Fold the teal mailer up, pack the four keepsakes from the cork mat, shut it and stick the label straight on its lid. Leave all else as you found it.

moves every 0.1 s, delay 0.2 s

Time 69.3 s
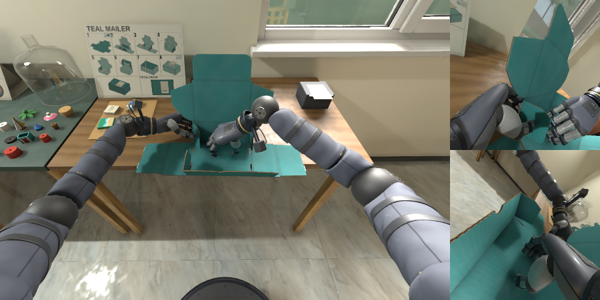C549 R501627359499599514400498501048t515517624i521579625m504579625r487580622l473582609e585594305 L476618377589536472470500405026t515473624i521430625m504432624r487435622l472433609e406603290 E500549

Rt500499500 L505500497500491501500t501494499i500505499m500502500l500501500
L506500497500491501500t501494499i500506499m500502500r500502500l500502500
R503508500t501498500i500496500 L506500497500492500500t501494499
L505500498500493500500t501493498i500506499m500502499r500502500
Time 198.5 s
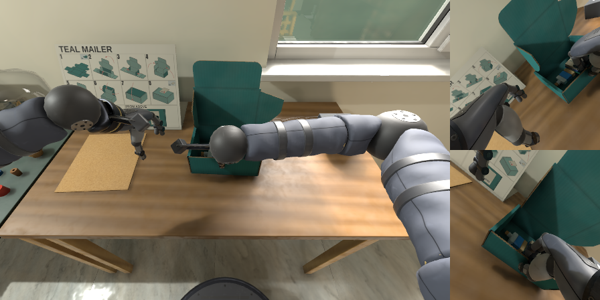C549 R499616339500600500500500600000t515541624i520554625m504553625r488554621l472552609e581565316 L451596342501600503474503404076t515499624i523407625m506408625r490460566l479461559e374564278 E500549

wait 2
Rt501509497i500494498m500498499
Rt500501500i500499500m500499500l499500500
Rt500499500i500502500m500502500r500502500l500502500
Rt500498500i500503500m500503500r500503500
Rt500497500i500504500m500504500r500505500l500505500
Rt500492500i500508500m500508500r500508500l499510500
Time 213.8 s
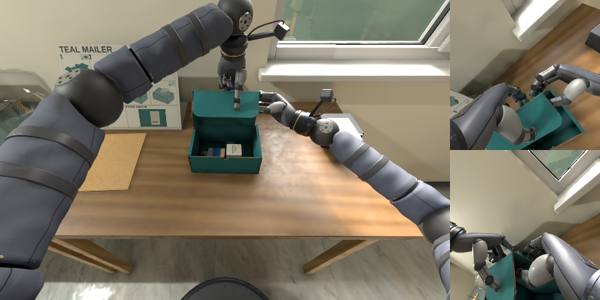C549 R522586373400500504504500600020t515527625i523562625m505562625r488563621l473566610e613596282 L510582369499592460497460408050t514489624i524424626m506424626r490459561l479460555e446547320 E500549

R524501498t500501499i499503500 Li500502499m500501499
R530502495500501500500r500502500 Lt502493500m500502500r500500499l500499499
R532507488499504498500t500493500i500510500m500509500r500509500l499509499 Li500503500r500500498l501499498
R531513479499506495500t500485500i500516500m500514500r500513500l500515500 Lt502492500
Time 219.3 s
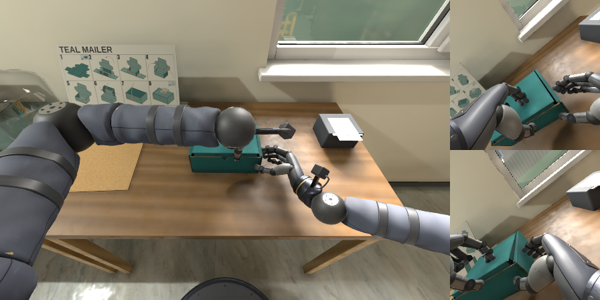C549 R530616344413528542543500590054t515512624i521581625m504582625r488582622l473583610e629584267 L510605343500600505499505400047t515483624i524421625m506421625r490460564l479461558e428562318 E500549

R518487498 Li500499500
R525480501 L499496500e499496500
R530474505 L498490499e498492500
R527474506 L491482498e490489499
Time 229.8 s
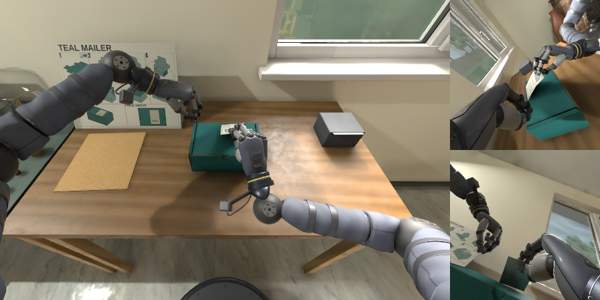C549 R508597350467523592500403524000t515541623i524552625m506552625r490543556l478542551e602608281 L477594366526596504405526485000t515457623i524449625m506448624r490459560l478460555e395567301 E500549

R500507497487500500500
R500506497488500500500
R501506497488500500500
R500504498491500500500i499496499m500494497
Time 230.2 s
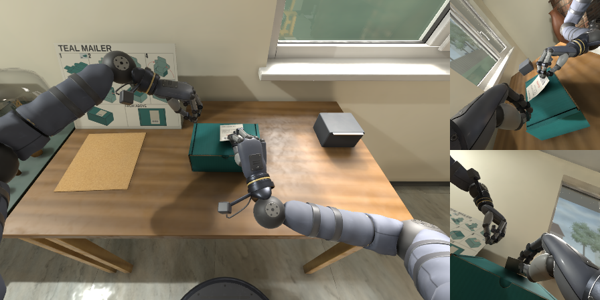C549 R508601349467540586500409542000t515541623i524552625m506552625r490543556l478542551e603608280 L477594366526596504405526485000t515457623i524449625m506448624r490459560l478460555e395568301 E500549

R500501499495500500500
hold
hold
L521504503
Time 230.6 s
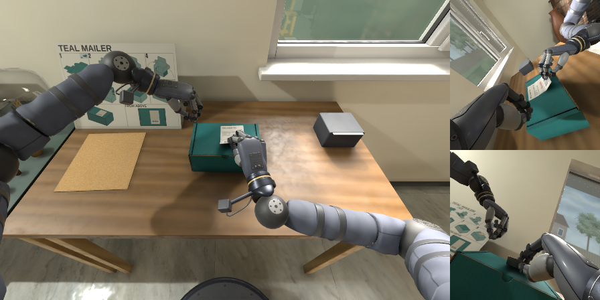C549 R508602348467547582500414550000t515540624i524552625m507552625r490543556l478542551e603607281 L477594366526596504405526485000t515457623i524449625m506448624r490459560l478460555e395568301 E500549

L543508505
R501501500 L554511506
L552511505500499500500e532501519
L543513503
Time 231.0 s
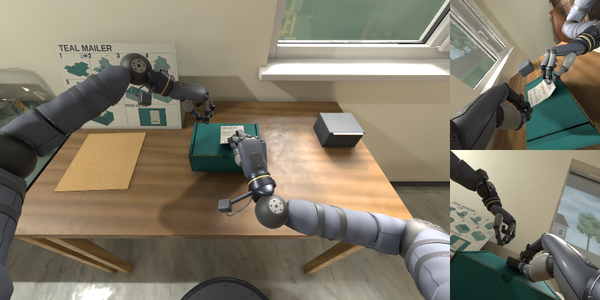C549 R508603348467547582500413550000t515540624i524552625m507552625r490543556l478542551e603607281 L491597368526597504405526485000t515457623i524449625m506448624r490459560l478460555e404569307 E500549

L533514502
L521515501
L511514500
L504512500
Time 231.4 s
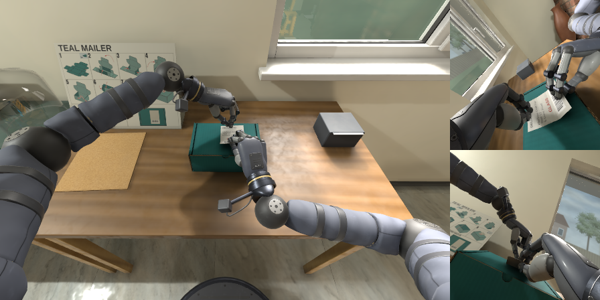C549 R508602348467547582500413550000t515540624i524552625m507552625r490543556l478542551e603607281 L506603369526597504405526485000t515457623i524449625m506448624r490459560l478460555e414571312 E500549

L501510499t501492498i498505498m500503499r500500501
R500500501 L501510499t502481492i497511495m500509495r499500500
R500499502t500507498i499497499m499497498 L501510500t504471485i495517492m499514492r500500499l500500499
R501498502t500502499i500499499m500499499 Lm499514492r500499497l500499498
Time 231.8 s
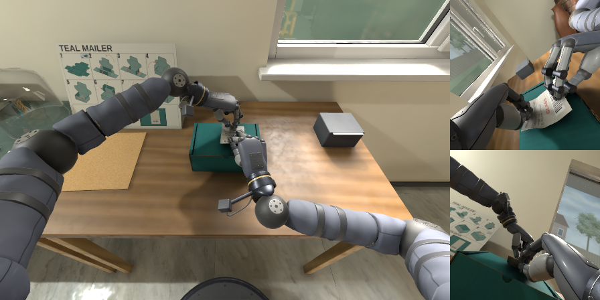C549 R508602348467547582500413550000t515540624i524552625m507551624r490543556l478542551e604607281 L507605370526596505405527484000t515454623i524449625m506448624r490459561l478460555e415572313 E500549

R501498502t500499500i500501500m500501500 Lt504475485i495515493
R501498501t500498500i500502500m500502500 Lr500499497l500499498
R500498500t500496500i500503500m500504500 Li496516492l500499498
R500497496t500496500i500505500m500505500 Lt505475486i498518492
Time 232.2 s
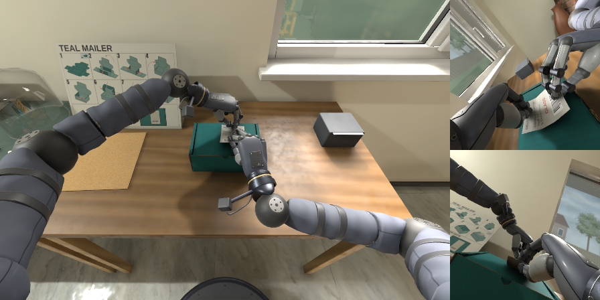C549 R508601348467547582500413550000t515539624i524553625m507553624r490543556l478542551e603607282 L508606370527596505405527485000t514451622i521449625m505449624r490458558l478459553e415573313 E500549

R501497491t500492500i500508500m500508501r500498504l500498504
R501496485t500493500i500507500r500499504l500499503 Li496516492r499499499
R500494481t502495499r500498507l501498506
R501493480t503498499m500502500r500500504l501499503
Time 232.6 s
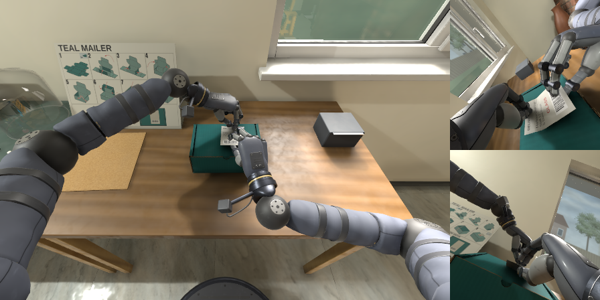C549 R508600345467547582500413550017t513529625i524560625m507560625r490541559l478540553e604607281 L508605369527596504405527485000t514451622i522449625m505450623r490457556l478458551e415573312 E500549

R502492481r500500504l500500502
R501494486t504501500r500500502l500500502
R500498493t503501500r500500502
R500500499t502502500r500500502
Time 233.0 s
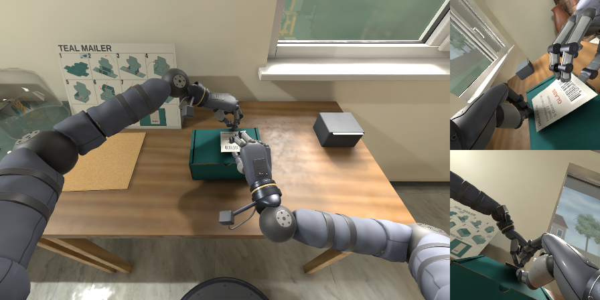C549 R509597338467547582500413550020t515527624i524562625m507562625r490541564l478540557e605608279 L508605370527596505405527484000t514451621i522449625m505449624r489457556l478458551e415573313 E500549

Rt501502500l501500502
Rt500502500r500499501
hold
Rt499501500
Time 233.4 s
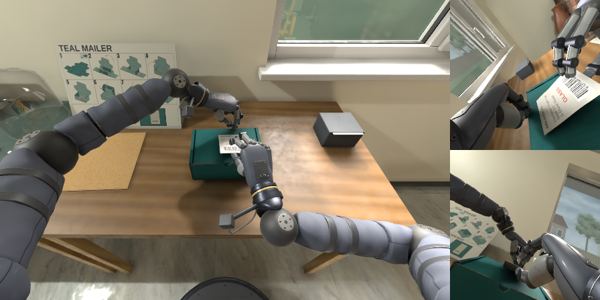C549 R509597338467547582500413550019t517529624i524562625m507562625r490541566l479539559e605608279 L508605370527596505405527484000t514451621i522449625m505449624r489457556l478458551e415573312 E500549

hold
R500501502t498501501
R500501503
hold
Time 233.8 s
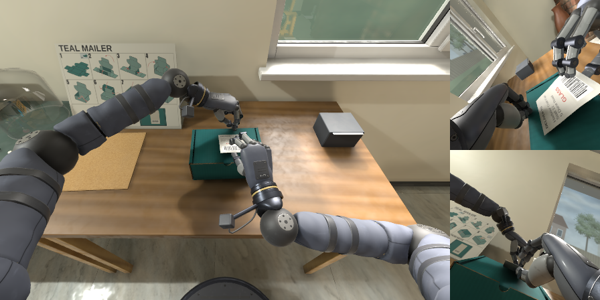C549 R509597338467547582500413550018t515530624i524562625m507562625r490540566l479539560e605608279 L508605370527596505405527484000t514451621i522449625m505449624r489457556l478458551e415573312 E500549

hold
hold
L499501500
L499494499500500502500
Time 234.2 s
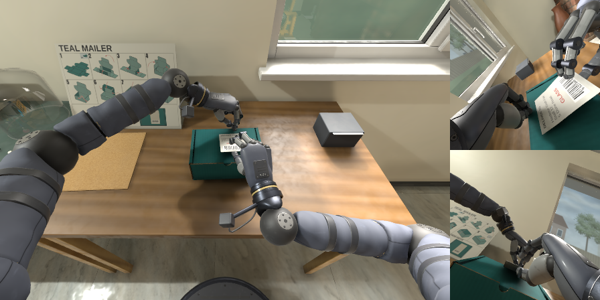C549 R509597338467547582500413550017t515530625i524562625m507562625r490540566l479539560e605608279 L508605370527596505405527484000t514451621i522449625m505449624r489457556l478458551e415573312 E500549

R500501502t500499499 L499489497499500504500t504485492i498511495m500507496r500501502l501501501
R500501502 L499487493499501506500t502503500i501497500m501497500r500501504l501502505
R499502504 L500492489499501508500t501515503i501493500m501490502r501503507l501503507
R499503506 L499496486499501510500t500516503i501490500r500502507l500501503
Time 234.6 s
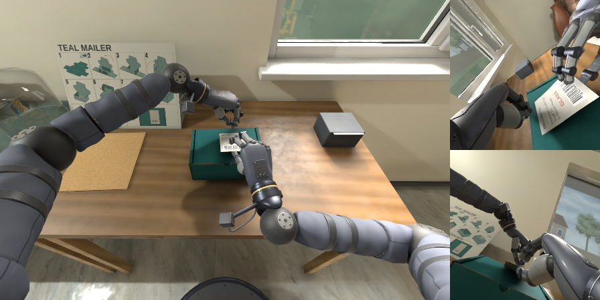C549 R509598339467547582500413550018t515530624i524562625m507562625r490540566l479539560e605608278 L507602368522598503404522485000t515451622i523448625m505448624r490458558l478459553e415569313 E500549

R499503506 L499498486499501511500m500493501r500501505l500500502e502481504
R499503505e500498504 L499498488498502510500i500496500r500500502l500500502
R499502503 L500498491499501507500m500499500r500500502l500500502
L500499495499500504500
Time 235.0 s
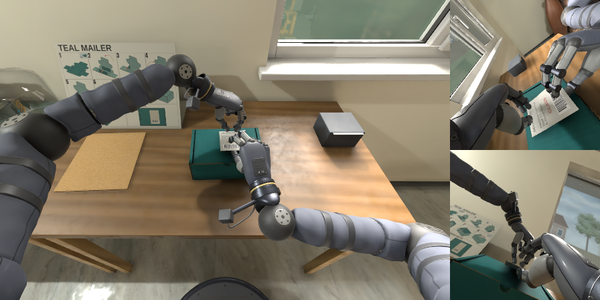C549 R508599341467547582500413550018t515529624i524562625m507562625r490540566l479539560e604608280 L506601362507600501401507486013t515467624i524439625m506439625r490460565l478460557e416562314 E500549

Ll501500501
Rt500500501
hold
hold
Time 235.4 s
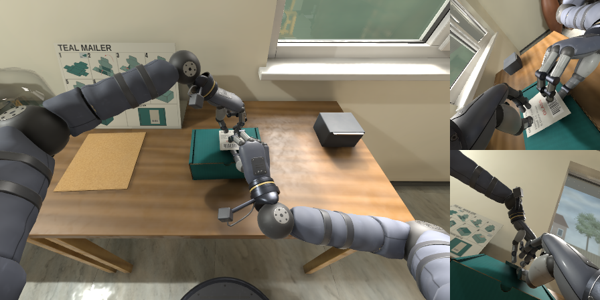C549 R508599341467547582500413550018t515529624i524562625m507562625r490540566l479539560e604607280 L506600361503600500401503486013t515467624i524439625m506439625r490460566l479460559e416561315 E500549

hold
hold
hold
R500499499
hold
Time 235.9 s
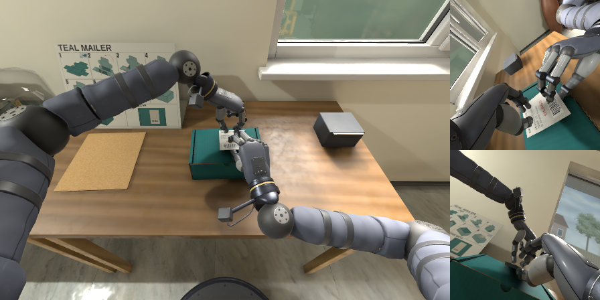C549 R508599341467547582500413550018t515529625i524562625m507562625r490540566l479539560e604607280 L506600361503600500401503486013t515467624i524439625m506439625r490460566l479460559e416561315 E500549

Rt501501499
hold
hold
hold
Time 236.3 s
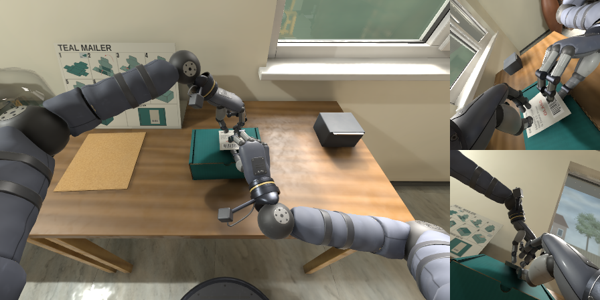C549 R508599341467547582500413550017t515530624i524562625m507562625r490540566l479539560e604607280 L506600361503600500401503486013t515467624i524439625m506439625r490460566l479460559e416561315 E500549

hold
Rt500499500 L500508502495501499500
R500500500499500500500t499493500i500506500m500505500 L500516505491501498500
R500499501t499483500i500514500m500514500 L500517504492500499500
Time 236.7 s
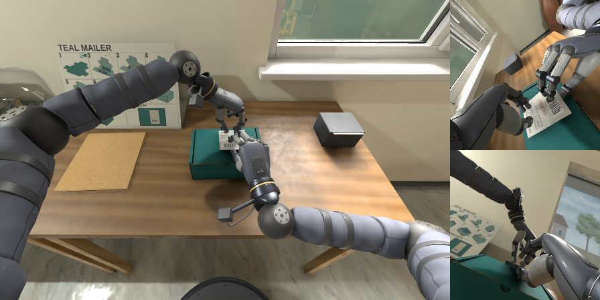C549 R508599341467547582500413550017t516530624i524562625m507562625r490540566l479539560e604607280 L506602361504600498401504487013t515467624i524439625m506439625r490460566l479460559e417562315 E500549

R500497502499500500500t500472499i500521500m500520500 L500512502
R500497501498500500500t501465497i500525500m500523500 L499510500
R500498501t501469495m500518500 L499511500
R500498502497500500500t503484498
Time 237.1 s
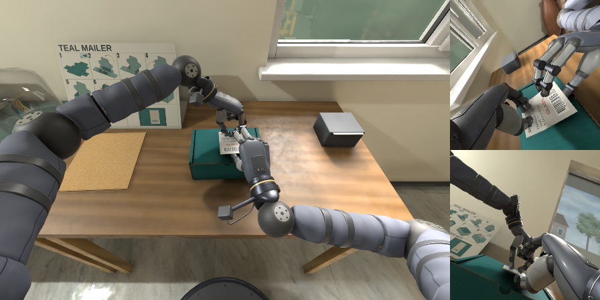C549 R508598342467549581500414552064t515504624i524583626m507582625r490540566l479539560e604607281 L506605362505599491401504486013t515467624i524439625m506439625r490460566l479460559e420564316 E500549

R500501503 Lt500501500m500499501
R500501502497500500500t503491499
R500500503497500500500t500492498
R500500504497500500500
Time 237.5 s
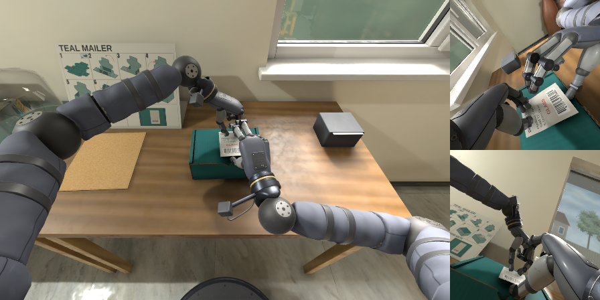C549 R508596343467551580500416554081t517497624i524593625m507593625r490540566l479539560e604606282 L506605362505599491401504486013t515468624i524439625m506439625r490460566l479460559e420564316 E500549

R500500503t499494499 Lm500498501
R500499503498500500500t499496499
R501498503497500500500t498498499
R501498504t498500500
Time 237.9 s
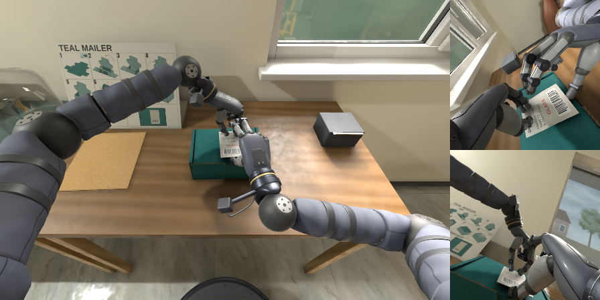C549 R508596343467553578500417556085t516493623i524593625m507593625r490540566l479539560e604605284 L507605362505599491401504486013t515468624i524439625m506439625r490460566l479460559e420564316 E500549

R500498504498500500500t499503501 Lm500498502
R500498504498500500500t500507502 Lt500501501
R500498503498500500500t500507501 Lm500497502
R500498503498500500500
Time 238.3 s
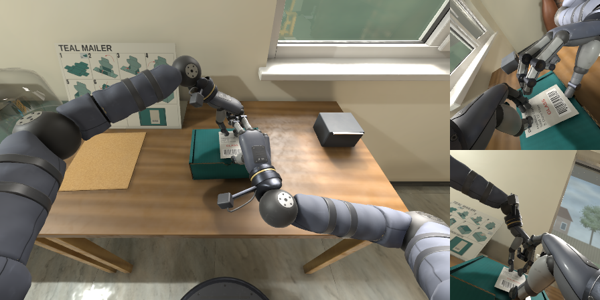C549 R508595344467556576500419559083t515495624i524593625m507593625r490540566l479539560e603604285 L507605362505599491401504486013t515468624i524439625m506439625r490460566l479460559e420564316 E500549

R500499503498500500500
R501499503498500500500
R501498503498500500500
R500498503498500500500 Lt499502501
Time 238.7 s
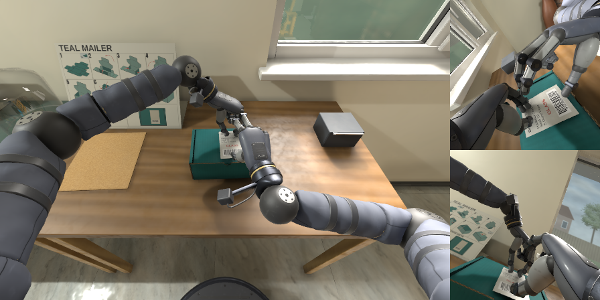C549 R508594345467558575500421561078t515500624i524593625m507593625r490540566l479539560e603604286 L506605362505599491401504486013t515467624i524439625m506439625r490460566l479460559e420564316 E500549

R500499502498500500500
R500499502498500499500
R501499501498500499500 Lm501497502
R500499499
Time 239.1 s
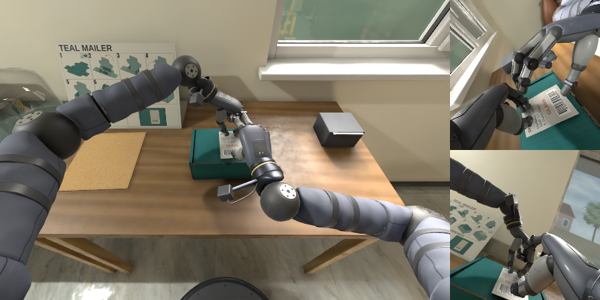C549 R508593345467560573500423564078t515500624i524593625m507593625r490540566l479539560e603603287 L506605362505599491401504486013t515467625i524439625m506439625r490460566l479460559e420564316 E500549

R500500497 Lt499503500
R500501495 Lm500496502
R501501495
hold
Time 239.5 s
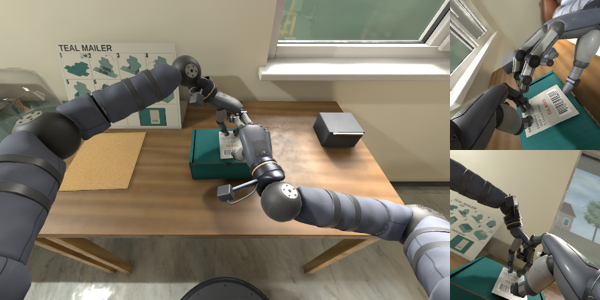C549 R508593343467561573500423564078t515500624i524593625m507593625r490540566l479539560e603603287 L506605362505599491401504486013t515467624i524439625m507439625r490460566l479460559e420564316 E500549

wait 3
Lt499503501m500495503
R500501503
Lm500494503
hold
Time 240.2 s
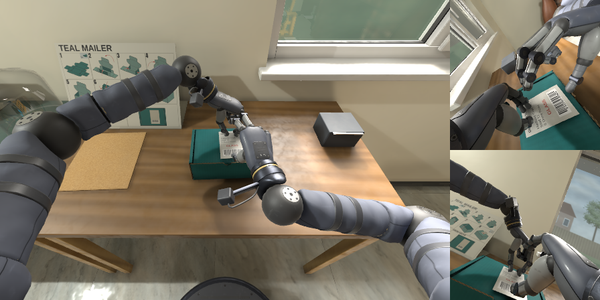C549 R508593342467561573500423564078t515500624i524593625m507593625r490540566l479539560e603603287 L507605362505599492401504486013t515468624i524439625m506440625r490460566l479460559e419564316 E500549

hold
R523497502502493499500 L499510501
R546493503504486497500 L499509501
R557492505504483496500 L500505500m500494503
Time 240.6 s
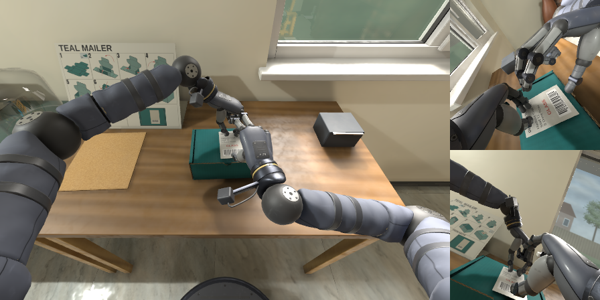C549 R512592343465560572497422563078t515500624i524593625m507593625r490540566l479539560e609600284 L507605362506599491401505486013t515467624i524439625m506439625r490460566l479460559e420564316 E500549

R555494509505483496500 L500500499t499508500i500496500m500489502
R549496512505484496500 L499497496500500500500t499509500i500495500m501487502
R545497512504485496500 L500495493502500500500t500506500m501488501
R536498509503488497500 L501495493503500500500t501500500m500498500
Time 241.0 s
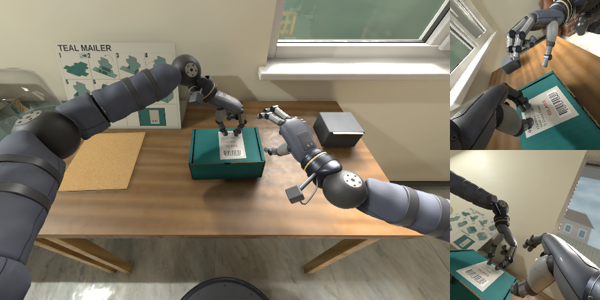C549 R534589346452557566478419554078t515500624i524593625m507593625r490540566l479539560e633577262 L506604361505599491401504486025t514474625i523436625m506431627r490460566l479460559e419564315 E500549

R524501505501492498500 L500497495502500501500m500505499
R511500503501494499500 L499500497502500501500m500507498
R506498503502495499500e495524489 L500501497t500498500
R509500504501497499500e489541485 L500500497501500500500t500499500
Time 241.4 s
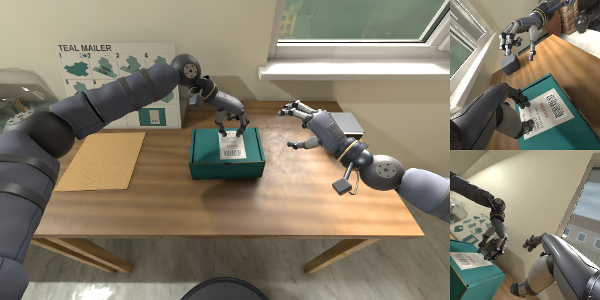C549 R545588348445557561467418547078t515500624i524593625m507593625r490540566l479539560e636574253 L506603359504600495401503487026t515474625i524434625m507431626r490460566l479460559e417563315 E500549

R512500505500497499500e478557484 L500500496501500500500
R516500505501498499500e470563484 L500500496502500500500
R517501503501498499500e475545489 L500501497
R515500503501497498500 L500500497501500500500
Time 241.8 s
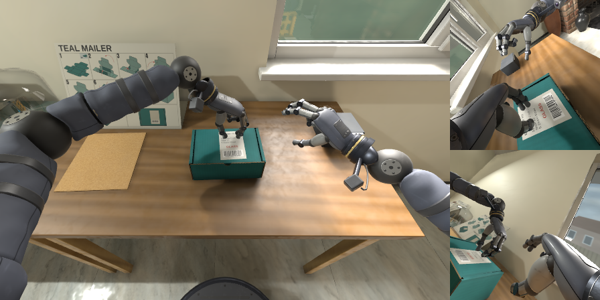C549 R550589350443557559464418545078t515500624i524593625m507593625r490540566l479539560e628597246 L506603358504600497401503487024t515473625i524434625m507433625r490460566l479460559e415563314 E500549

R517498505502495498500 L500502495502500500500
R520498506502493499500 L500505494503500500500
R515499504502495499500 L500508495e497500499
R506499502 L501508498
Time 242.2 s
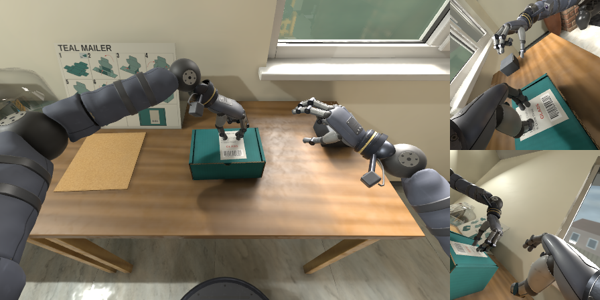C549 R558589352440558556459418540078t515500624i524593625m507593625r490540566l479539560e621606246 L507604356504600500401504487024t515473625i524434625m507433625r490460566l479460559e414563313 E500549

hold
L500503500
L500499499
L500495497500500500500t501503500i500496500m500497500
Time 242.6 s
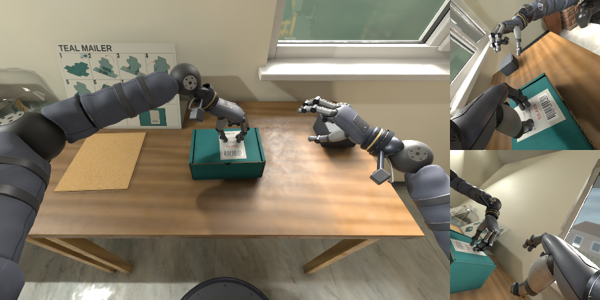C549 R559588352440557555458418539078t515500624i524593625m507593625r490540566l479539560e621606247 L507605356504600501401504487024t514473624i524434625m507433625r490460566l479460559e414563314 E500549

L500494492t501505500i500495500m500495500
L500495488
L500499487
L501502487t500501500
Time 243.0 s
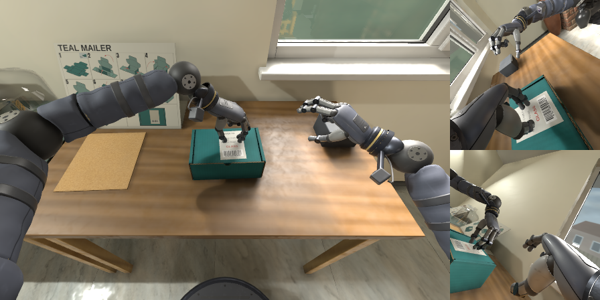C549 R559588352440557555458418539078t515500624i524593625m507593625r490540566l479539560e621606247 L507603352504600501401504487032t515477625i524430625m507429625r490460566l479460559e412562313 E500549

L501506491
L500508495
L500508498
L500505499
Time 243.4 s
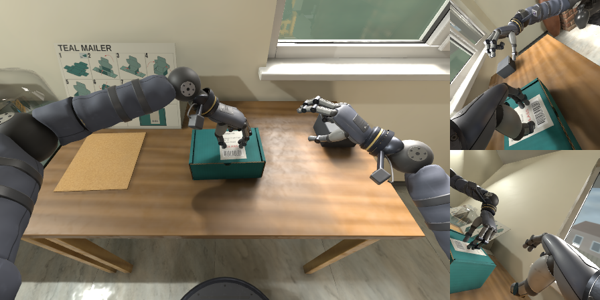C549 R559588352440557555458418539078t515500624i524593625m507593625r490540566l479539560e621606247 L507605348504600501401504487034t515478625i524429625m507428625r490460566l479460559e410563312 E500549

L500503499
L500499499
L500495495t501500500
L500493490
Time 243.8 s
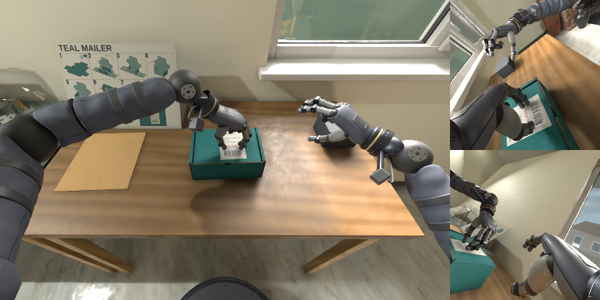C549 R559588352440557555458418539078t515500624i524593625m507593625r490540566l479539560e621606247 L507605348503600500401503487034t515478624i524429625m507428625r490460566l479460559e410563312 E500549

L500495486e494493498
L501500485
L501506489
L500509494
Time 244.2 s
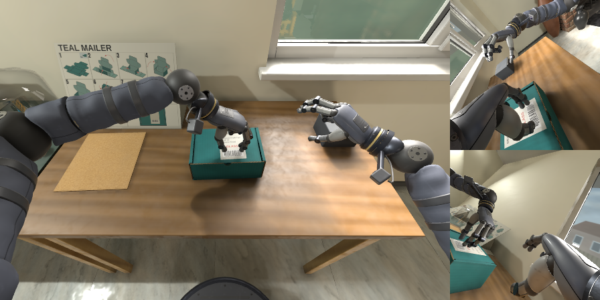C549 R559588352440557555458418539078t515500624i524593625m507593625r490540566l479539560e621606247 L507604342504600501401504487034t515478624i524429625m507428625r490460566l479460559e408561311 E500549

L500508497
hold
L500499499
L499493500
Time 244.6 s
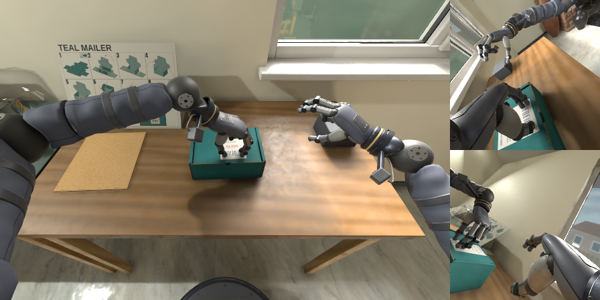C549 R559588352440557555458418539078t515500624i524593625m507593625r490540566l479539560e621606247 L508605341504600501401504487033t514477624i524429625m507428625r490460566l479460559e408562311 E500549

L492485500
L483480500t500504500i500496500m500496500
L471479499t500508500i500492500m500492500
L460481499
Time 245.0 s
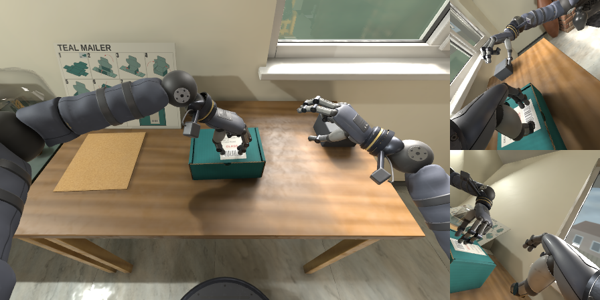C549 R559588352440557555458418539078t515500624i524593625m507593625r490540566l479539560e621606247 L504600341504600501401504487035t515478624i524428625m507428625r490460566l479460559e405560310 E500549

R500500500 L452483499
L449484499e465493473
L451485499e470493474
L456486499e476494477
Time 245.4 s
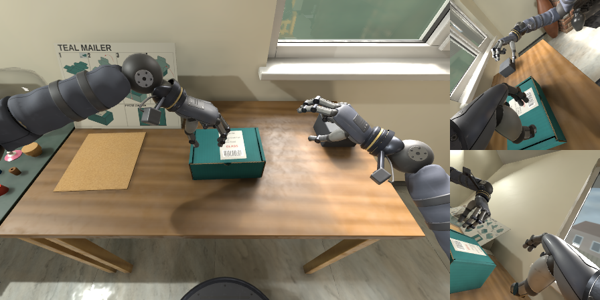C549 R559588352440557555458418539078t515500624i524593625m507593625r490540566l479539560e621606246 L482592340504600501401504486049t515485624i524421625m507421625r490460566l479460559e391557300 E500549

L469491499
L484495500
L495498501
hold
